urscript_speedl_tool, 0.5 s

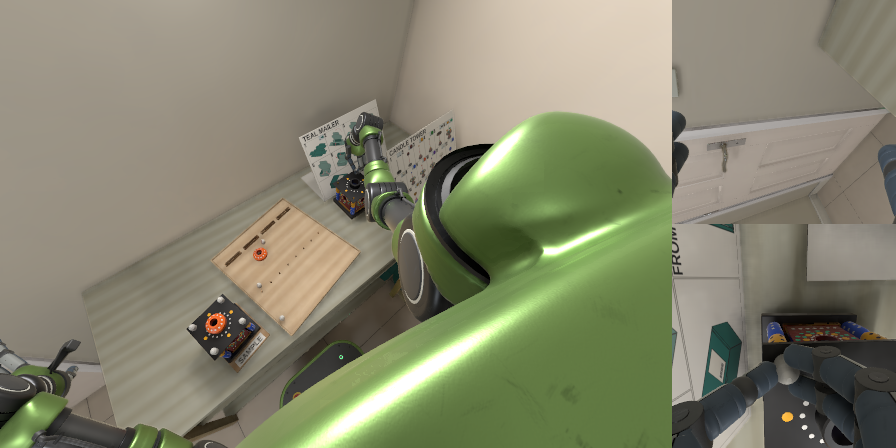R 86 757 762, 10 99 -9, 70 -13 -70, 4, tips 0 -12 144, 12 9 146, -12 10 146. L -641 600 36, -79 47 38, 43 88 -21, 126, tips 0 75 145, 12 -74 147, -12 -74 147. Base. Head -40 57. Camera 901, 0 84 54, 100 0 0

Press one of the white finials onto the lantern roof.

speedl(in_tool([-0.004, -0.004, 0.036, 0.00, 0.00, 0.00]), a=5) # right
rq_move(255) # right
set_thumb([0.000, 0.000, 0.000]) # right
set_index([0.000, 0.000, 0.000]) # right
set_middle([0.000, 0.000, 0.000]) # right
speedl(in_tool([-0.003, 0.000, 0.000, 0.00, 0.00, 0.00]), a=5) # left
rq_move(0) # left
set_thumb([0.000, 0.000, 0.000]) # left
set_index([0.000, 0.000, 0.000]) # left
set_middle([0.000, 0.000, 0.000]) # left
set_base([0.000, 0.000, 0.000])
set_head([0.00, 0.00])
